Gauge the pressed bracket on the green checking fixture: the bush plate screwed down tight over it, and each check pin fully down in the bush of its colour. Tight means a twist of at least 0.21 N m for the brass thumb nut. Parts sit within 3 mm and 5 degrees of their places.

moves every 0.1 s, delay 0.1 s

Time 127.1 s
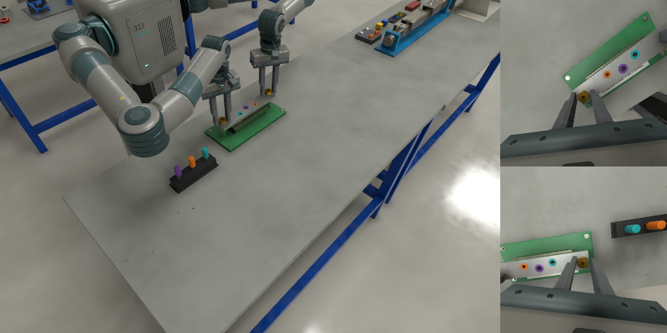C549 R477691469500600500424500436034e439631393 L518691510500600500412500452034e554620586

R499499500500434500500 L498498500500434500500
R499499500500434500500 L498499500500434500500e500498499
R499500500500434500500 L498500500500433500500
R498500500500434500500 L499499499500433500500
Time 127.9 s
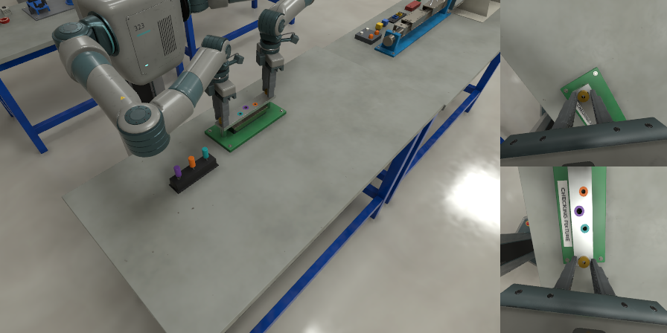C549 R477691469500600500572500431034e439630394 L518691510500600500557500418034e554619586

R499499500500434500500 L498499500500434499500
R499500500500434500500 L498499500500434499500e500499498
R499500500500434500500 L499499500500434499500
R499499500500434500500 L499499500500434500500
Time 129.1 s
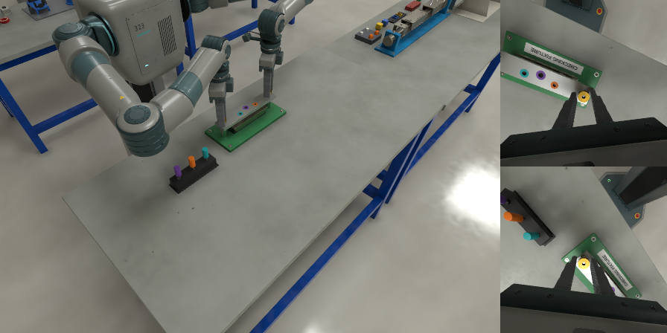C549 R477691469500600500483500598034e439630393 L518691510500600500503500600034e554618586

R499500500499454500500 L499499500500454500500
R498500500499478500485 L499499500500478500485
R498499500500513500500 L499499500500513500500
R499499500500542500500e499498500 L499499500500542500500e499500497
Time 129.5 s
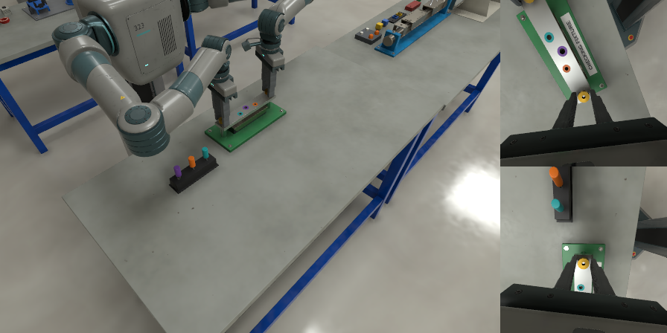C549 R477691469500600500438500579026e439630394 L518691510500600500455500589025e554618586

R499499500500560499500 L499499500500560499500
R499499500500565499500 L499499500500565500492
R499499499500566500492 L499499500500566500500e500500499
R499499499500567500500 L499499500500566500500
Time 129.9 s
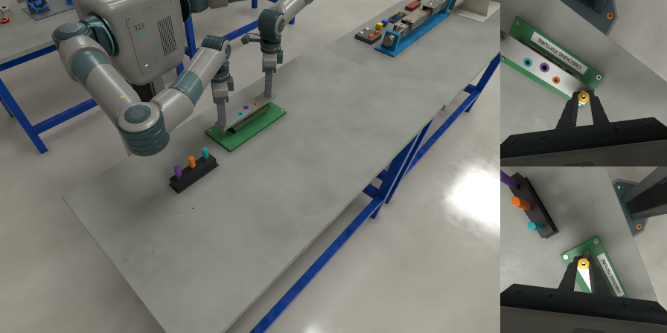C549 R477691469500600500505500600025e439630394 L518691510500600500525500597025e554618586

R499499499500567500500 L499499500500567500500
R499499498500567500500 L499499500500567500500
R499499498500566500500 L498499499500566500500e501501500
R498499498500566500500 L498499499500566500500
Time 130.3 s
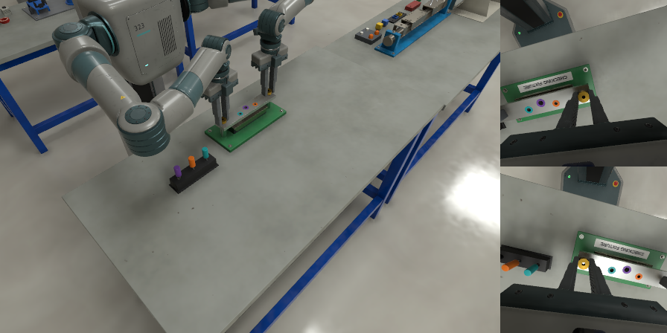C549 R477691469500600500578500563025e439631394 L518691510500600500589500546025e554618586

R498499498500566500500e499499500 L498499499500566500500
R498499498500567500500 L498499500500566500500
R498499498500567500500 L498499500500566500500e500502500
R497499498499566500500 L498499500500566500500
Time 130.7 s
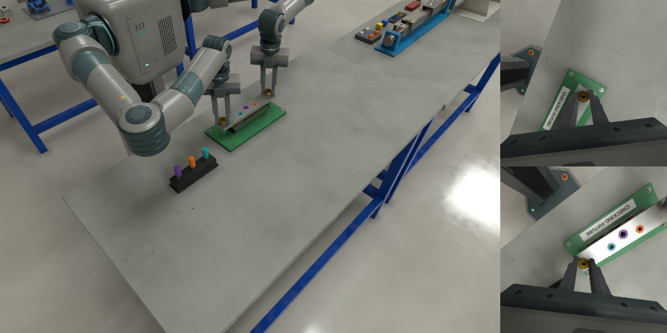C549 R477691469500600501599500484025e439631393 L518691510500600500594500465025e555619585

R497499498499566500500 L498499500500567500500e500499501
R497499498499566500500 L498499499500567500500
R496499498500567500500 L498499499500566500500
R496499498500566500500e499499500 L498499499500566500500
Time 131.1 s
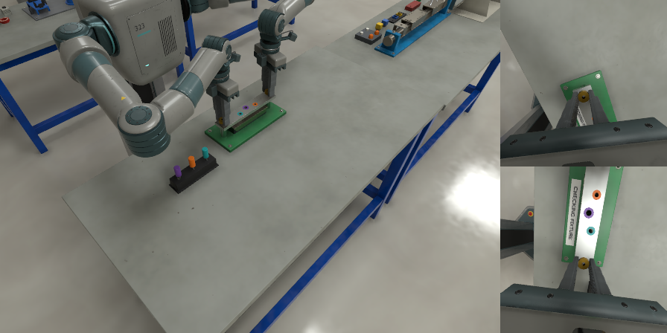C549 R478691469500600500563500422025e439631394 L518691510500600500546500411025e554619585

R496499498500566501500e498497498 L498499500500566500500
R496499499500566501500 L498499500500567500500
R496499499500567501500 L498499500500566500500e500500501
R496499499500566501500 L498499500500566500500
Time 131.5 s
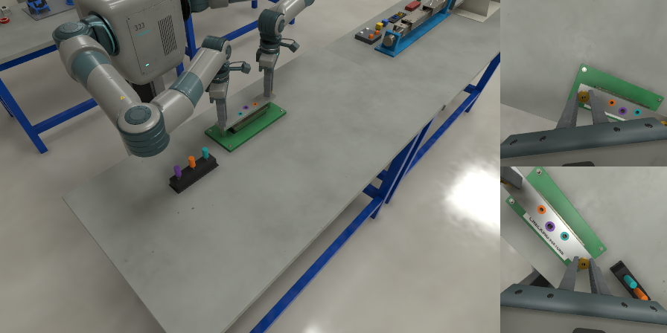C549 R478691469501600500484500401025e439630393 L518691510500600500465500406025e555619585

R496499499500566501500 L498499500500566500500
R496499500500566501500 L498499500500567500500
R496499500500566501500 L498499500500567500500e500502499
R496499500501563500500 L498499500500562500500
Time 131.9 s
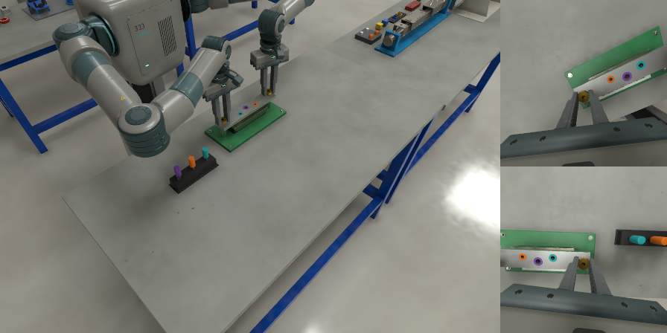C549 R477691469501600500411500455025e439631393 L518691510500600500404500474025e555620586

R497499500501543500500 L498499500500543500500
R497499500501521500500
L498499500500506500500
hold
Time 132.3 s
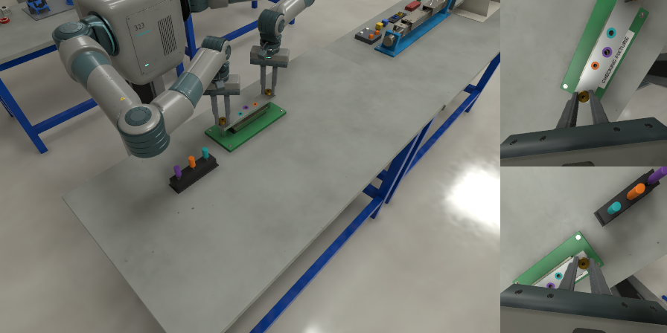C549 R477691469501600500400501501025e439631393 L518691510500600500402500521025e555620586

hold
R498499500500500500500
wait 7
R498499500500496500515 L498499500500497500514
R498499500500478500509 L498499500500479500509
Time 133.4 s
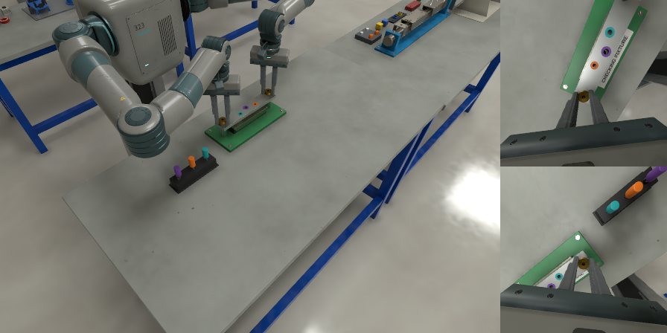C549 R477691469501600500400501502026e439631393 L518691510500600500402500521025e555620586

R498499501500458500500 L499499500500459500500
R498499500500444500500 L499499500500443500500e500500499
R499499500500437500500 L499499500500437500500
R499499500500435500500 L499499499500435500500
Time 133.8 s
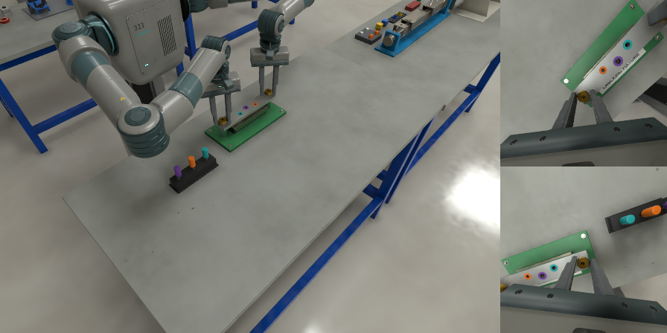C549 R477691469500600500412500452034e439631393 L518691510500600500405500470034e555621586

R499500500500434500500 L499499499500434500500e500498498
R499500500500434500500 L499499500500434500500
R499499500500434500500 L499498500500434500500
R498499500500434500500 L498499500500434500500
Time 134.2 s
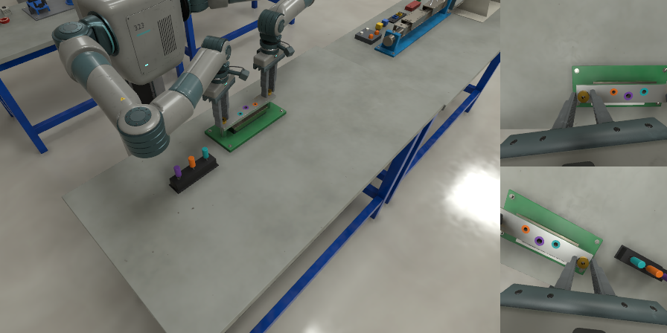C549 R477691469500600500467500406034e439631393 L518691509500600500449500414034e555620586

R498499500500434500500e499497499 L499499500500433500500e500499499
R499499500500433500500 L499499500500433500500
R499499500500433500500 L499499500500434500500
R499499500500434500500 L498499500500434500500e500498499
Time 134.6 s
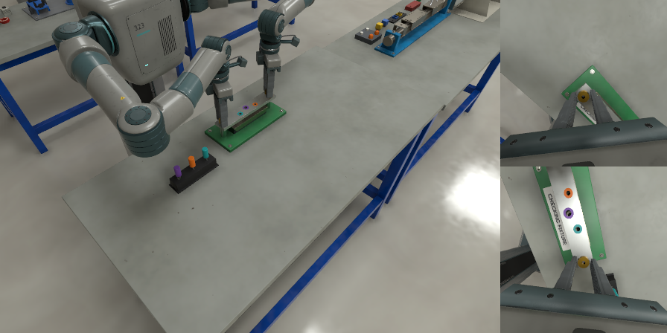C549 R477691469500600500548500412034e439630393 L518691510500600500530500404034e555620585

R498499500500434500500 L498499500500434500500
R498499500500434500500 L498499500500434500500
R498500500500434500500 L498499500500434500500
R499500500500434500500 L499499500500434499500e501499501
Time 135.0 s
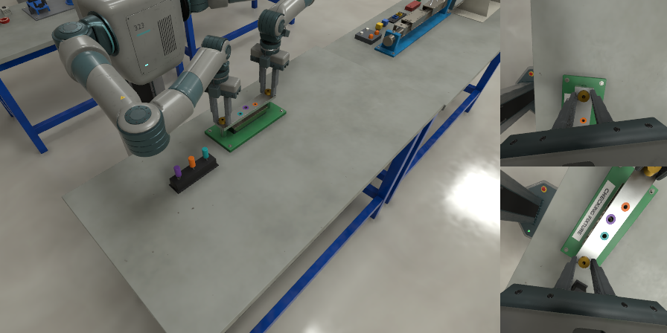C549 R477691469500600500597500477034e439630394 L518691510500600500591500458034e555620585

R499499500500434500500 L499499500500434499500
R499499500500434500500 L499499500500434499500
R499499500500434500500 L498499500500434500500e500498500
R499499500500434500500e499499499 L499499500500433500500
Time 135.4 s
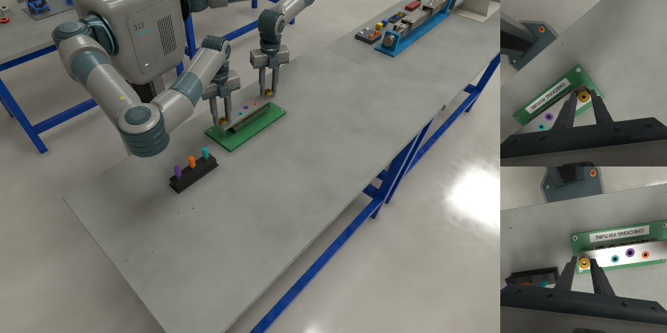C549 R477691469500600500576500565034e439631393 L518691510500600500588500548034e555619585

R499499500500434500500 L499499500500433500500
R498499500500433500500 L499499500500434500500
R498500500500433500500 L498499500500434500500
R499500500500434500500 L499499500500434499500e500499498
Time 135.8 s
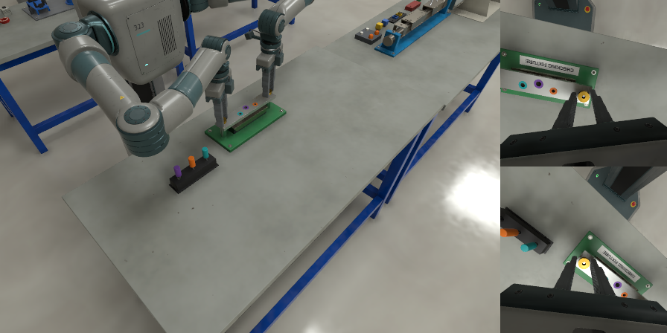C549 R477691469500600500503500600034e439630393 L518691510499600500523500597034e554619586

R499499500500435500500 L499499499500435499500
R499499500499450500500e501496500 L499499499500450500500
R499499500499472500485 L498499500500472500485
R499499500500506500500 L498499501500506500500
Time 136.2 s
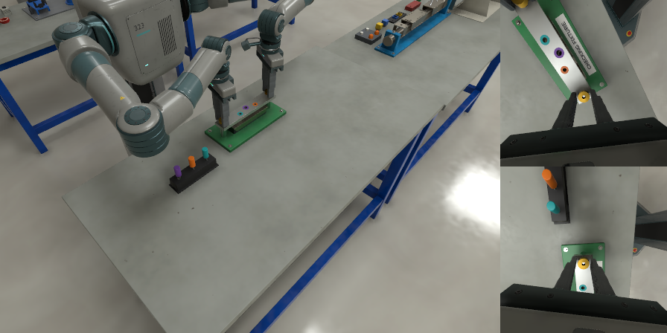C549 R477691469500600500436500577032e439630394 L518691509500600500452500588034e554619586

R499499500500537500500 L499499500500537500500e500498499
R499499500500558499500 L499499500500558500500
R499499500500565499492 L499499500500565500492
R499499500500567499500 L499499500500566500500
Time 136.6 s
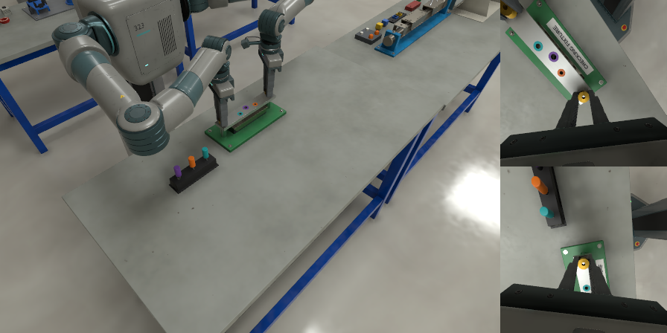C549 R477691469500600500476500597025e439630393 L518691510500600500496500600025e554619586

R499499499500566500500 L499499500500566499500e500500498
R499499499500566500500 L499499500500566500500
R499499499500566500500 L499499500500567500500
R499499498500567500500 L499499499500567500500
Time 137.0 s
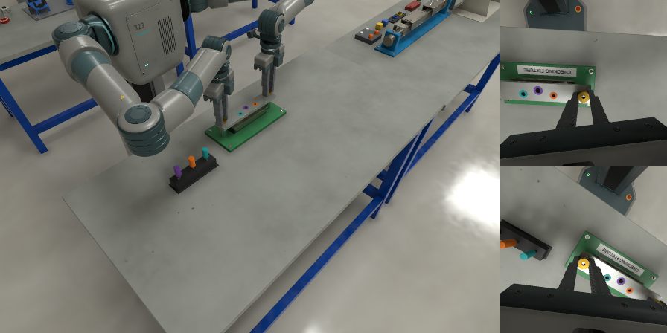C549 R477691469500600500556500583025e439631394 L518691510500600500571500570025e554619586

R499499498500567500500 L499499499500566500500e500500498
R498499498499567500500 L499499499500566500500
R498499498499566500500e500498500 L498499499500566500500
R498499498499566500500 L498499499500566500500
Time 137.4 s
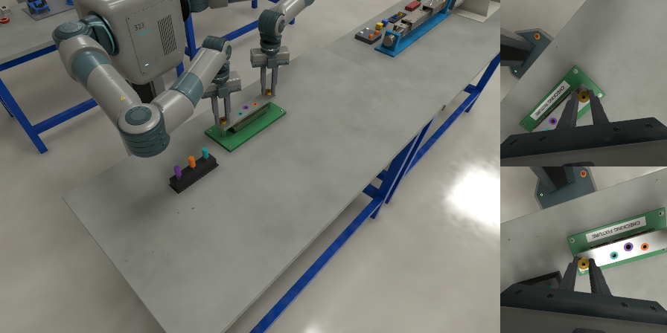C549 R477691469500600500599500514025e439631394 L518691510500600500600500494025e555619585

R498499498499566500500 L498499500500566500500
R497499498499566500500 L498499499500567500500e501501502
R497499498499566500500 L498499499500567500500
R497499498500566500500 L498499500500566500500
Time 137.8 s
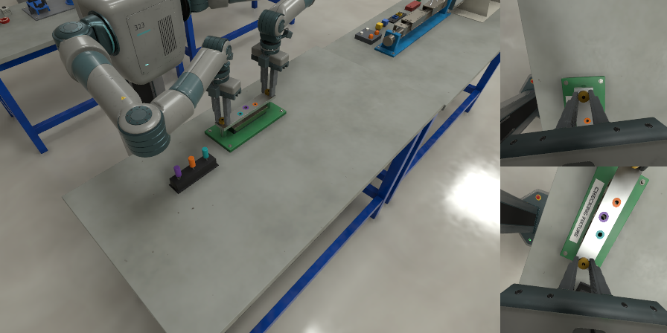C549 R478691469500600500577500436025e439631394 L518691510500600500562500422025e555620585

R496499498500567500500 L498499500500566500500e500500501
R496499498500567501500e499498499 L498499500500566500500
R496499498500566501500e499498499 L498499500500566500500
R496499499500566501500 L498499500500566500500
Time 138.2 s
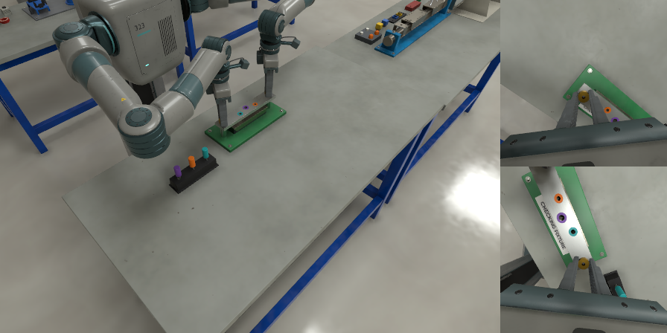C549 R478691469501600500503500400025e439631393 L518691510500600500484500401025e555620586

R496499499500566501500 L498499500500567500500
R496499499500566501500 L498499500500567500500
R496499500500566501500 L498499500500566500500e500500500
R496499500500566501500 L498499500500566500500
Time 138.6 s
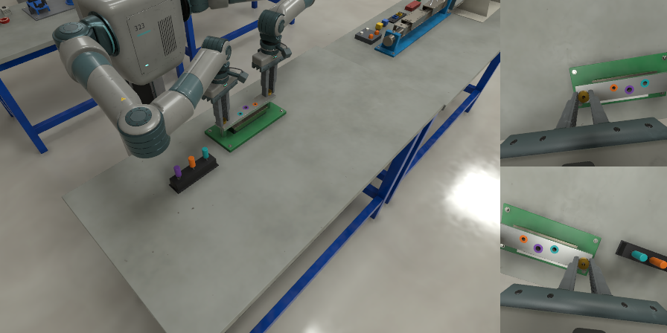C549 R478691469501600500428501430025e439632393 L518692510500600500416500446025e555621586

R496499500500565501500 L498499500500565500500
R497499500500548501500 L498499500500548500500
R497499500500525500500 L498499500500525500500
hold
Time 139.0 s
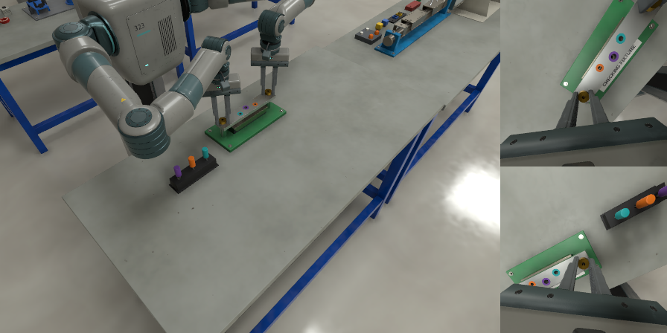C549 R477692469501600500400500494025e439632394 L518692510500600500401500514025e555621586

hold
hold
R497499501500476501515 L498499500500477500514e500498499
R497499501500453501509 L498499500500454500509
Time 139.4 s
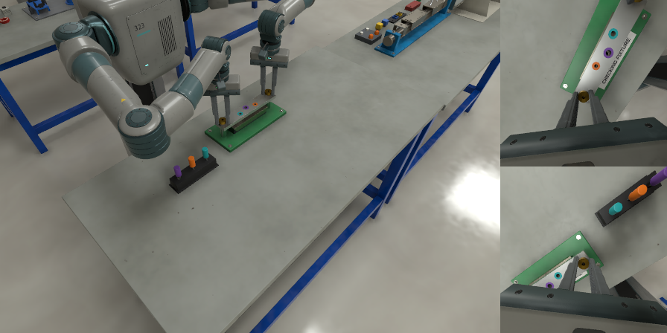C549 R477692469501600500400501497025e439632394 L518692510500600500401500517025e555621586

R498499500500437500500 L499499500500438500500
R499499500500434500500e498498499 L499499500500434500500e499500500
R499499500500434500500 L499499500500433500500
R499499500500434500500 L499499500500434500500
